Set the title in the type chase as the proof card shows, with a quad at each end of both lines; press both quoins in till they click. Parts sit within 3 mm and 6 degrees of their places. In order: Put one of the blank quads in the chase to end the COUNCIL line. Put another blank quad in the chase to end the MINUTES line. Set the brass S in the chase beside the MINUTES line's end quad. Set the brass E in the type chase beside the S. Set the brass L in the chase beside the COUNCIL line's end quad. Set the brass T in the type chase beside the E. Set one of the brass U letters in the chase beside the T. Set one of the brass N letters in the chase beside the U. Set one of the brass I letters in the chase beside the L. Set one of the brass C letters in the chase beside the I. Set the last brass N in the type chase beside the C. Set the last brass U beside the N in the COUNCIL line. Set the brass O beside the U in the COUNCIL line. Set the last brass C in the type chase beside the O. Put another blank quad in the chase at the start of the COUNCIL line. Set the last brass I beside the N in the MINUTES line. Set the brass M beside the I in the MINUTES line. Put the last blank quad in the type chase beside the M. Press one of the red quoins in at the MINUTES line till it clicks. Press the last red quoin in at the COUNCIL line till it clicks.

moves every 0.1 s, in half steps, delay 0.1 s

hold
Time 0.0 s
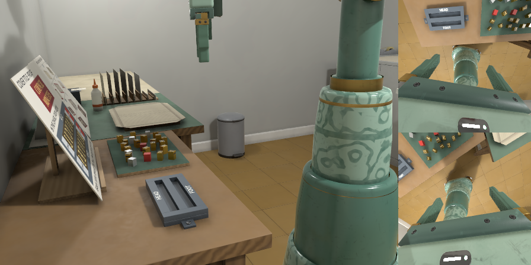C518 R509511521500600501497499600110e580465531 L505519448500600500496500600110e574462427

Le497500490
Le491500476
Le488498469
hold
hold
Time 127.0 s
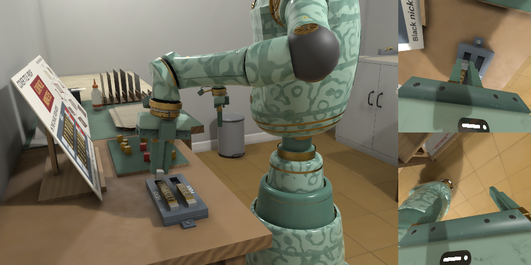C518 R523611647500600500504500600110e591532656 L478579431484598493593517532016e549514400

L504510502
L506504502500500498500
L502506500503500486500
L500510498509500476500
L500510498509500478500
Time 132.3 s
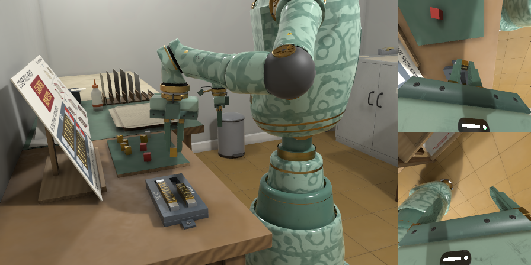C518 R523611647500600500504500600110e591532656 L486573446491599497599510506016e546516401

L512510391501458512500
L510512417501466512500
L504508454500478508500
L501502482502490502500
L502500496
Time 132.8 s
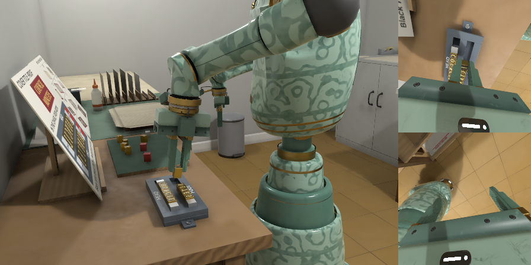C518 R523611647500600500504500600110e591532656 L488575427484599494593517532016e554494396

hold
hold
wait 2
L502512498
L504522496498500502500
L504522496
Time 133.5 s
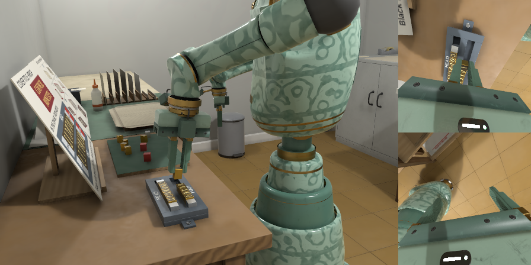C518 R523611647500600500504500600110e591532656 L488577427484599494593517532016e554495396

L504518500
L504512502
L506506502500498498500
L502504498503498486500
L500510496509500476500
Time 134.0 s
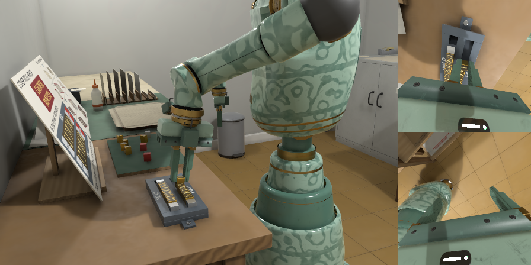C518 R523611647500600500504500600110e591531656 L489581427485599493593517532016e554499396

L500514496509502478500
L500512498505502484500
L502504500502500492500
hold
hold
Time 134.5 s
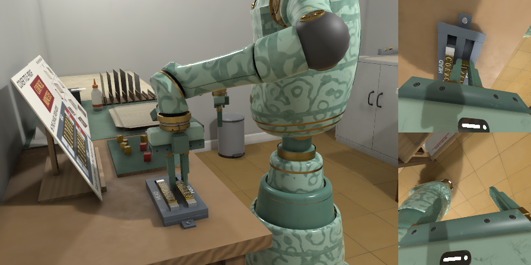C518 R523611647500600500504500600110e591532656 L489583426500600499595500533016e552508398

L502498500500500500510
hold
hold
L500500500
L500492500
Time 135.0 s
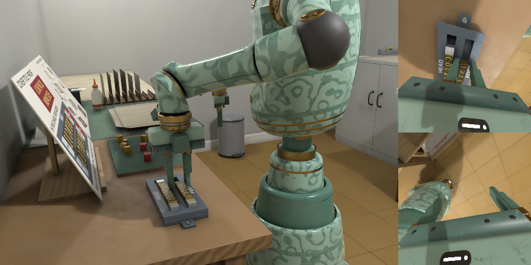C518 R523611647500600500504500600110e591531656 L489583426500600499595500532026e552508398

L500478500
L496470508500494500500
L487472525500482500500
L473480551502464500500
L454486585500446500500
